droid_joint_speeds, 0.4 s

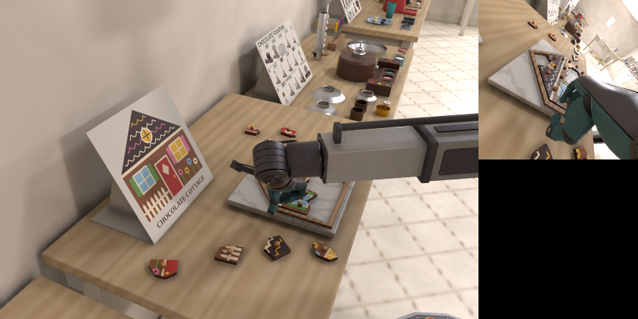R joints -49 85 172 -32 -105 121, 519 389 60, 1 -1 -100, 26 -96 1, 11, tips 17 27 104, 17 69 105, 6 36 86, -8 32 78, -18 32 70. Torso joints 670. Base. Camera 29 1027 721, 59 -59 -55, -69 -72 4

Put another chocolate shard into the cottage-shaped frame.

[-0.26, 0.01, 0.154, -0.05, 0.09, -0.18, 0.88, 0.000, 0.000, 0.000, 0.000, 0.000, 0.000, 0.000, 0.000, 0.000, 0.000, 0.000, 0.000, 0.000, 0.000, 0.000, 0.000, 0.000, 0.000, 0.000]
